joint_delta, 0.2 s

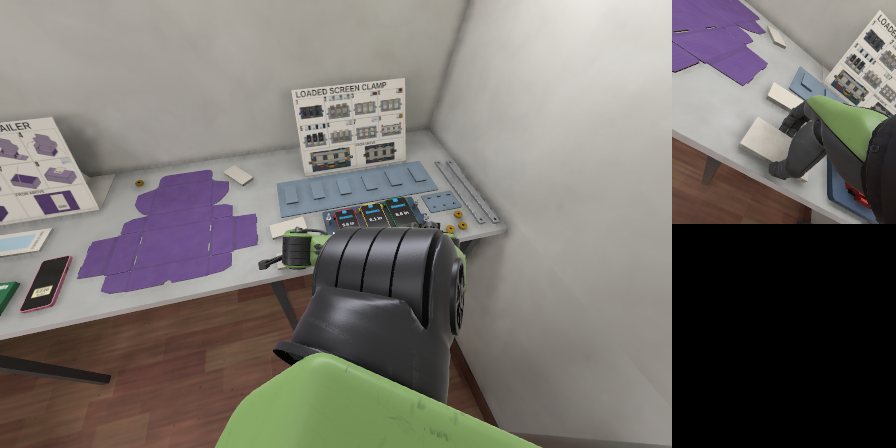R joints -25 41 124 -83 78, 331 -381 16, 0 0 -100, 57 -82 0, 50, tips 15 14 124, 23 78 126, 7 78 125, -10 41 58. Torso joints 729. Base. Head -68 53. Camera 78 -70 676, 23 -56 -79, -93 -37 0

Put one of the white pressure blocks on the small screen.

R500496495505498486t501511499i499494499m500494499r500501499 T516 B500500500 E501500
